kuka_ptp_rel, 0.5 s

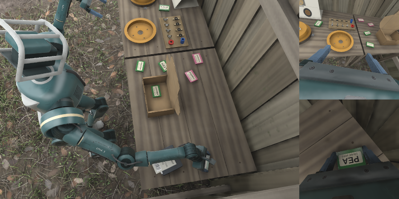R joints 58 41 -35 44 -145 60 27, 658 -557 18, 49 -32 -81, -55 -84 0, 79. L joints -3 52 56 117 -90 96 -18, 374 455 248, 74 -36 -57, -43 -90 1, 110. Torso joints 363. Base. Camera 319 -582 1171, 13 38 -92, 95 -32 0

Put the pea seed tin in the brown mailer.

R: PTP_REL {A1 -4.45, A2 7.59, A3 1.35, A4 21.97, A5 7.83, A6 10.52, A7 -3.91}
R: GRIP(69.9)
